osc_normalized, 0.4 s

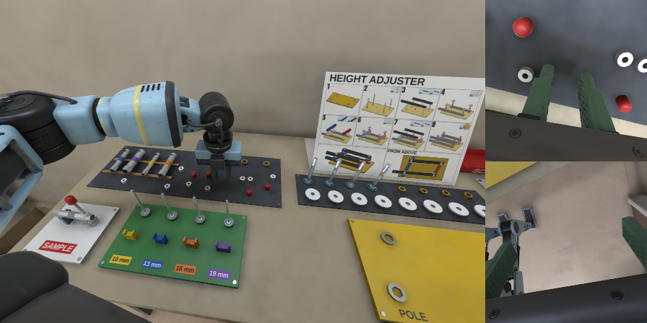R 322 -500 1098, 0 0 -100, 0 -100 0, 110. L 545 196 837, 0 0 -100, 26 -97 0, 26. Base. Head 18 43. Camera 216 26 1241, 70 23 -68, 31 -95 0

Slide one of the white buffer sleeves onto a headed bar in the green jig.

[0.000, 0.000, 0.000, 0.000, 0.000, 0.000, -1.00, 0.068, -0.077, 0.001, 0.001, 0.001, 0.419, 0.52, 0.000, 0.000, 0.000, 0.000, 0.000]
